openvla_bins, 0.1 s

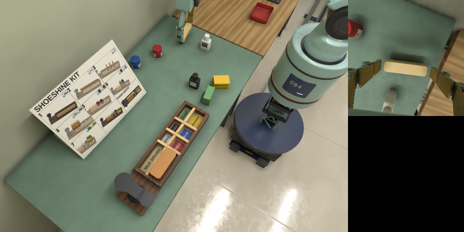R 62 -473 1334, 0 48 88, 37 -82 45, 148. Camera 1814, 0 -48 -88

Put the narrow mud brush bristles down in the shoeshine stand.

128 128 129 128 128 128 214
